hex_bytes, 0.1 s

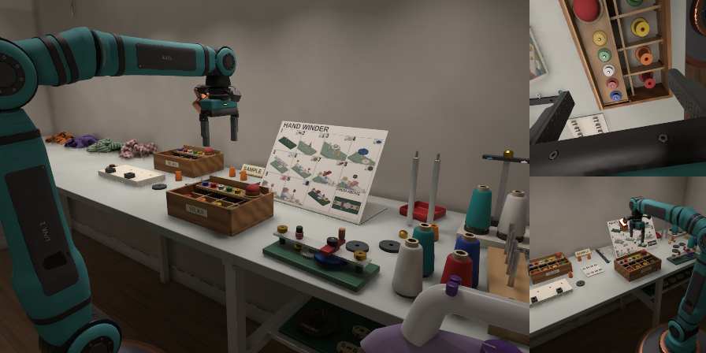R -134 176 1066, 0 100 0, -60 0 -80, 110. Base. Camera 1220, 0 26 96, 100 1 0

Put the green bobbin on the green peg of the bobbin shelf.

80086C82F800800800000800800800
